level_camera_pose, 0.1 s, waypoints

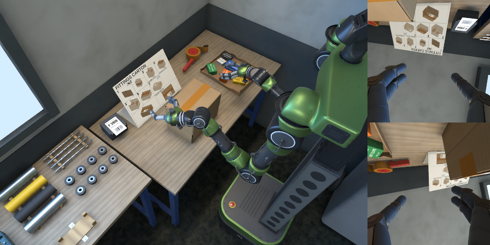R 252 1128 1180, -89 33 32, -37 -9 -92, 90, tips 0 -54 145, 12 53 147, -12 53 147. L -100 1004 806, -56 33 76, -78 9 -62, 90, tips 0 54 145, 12 -52 147, -12 -53 147. Base. Camera 1368, 0 82 58, 100 -1 0
R563782545411533532463491408090t500500500i500500500m500500500 L475751452444533576422509438090t500500500i500500500m500500500 B500500500

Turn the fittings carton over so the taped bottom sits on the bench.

R563782545411534531464492407090 Lm500499500 B489519501
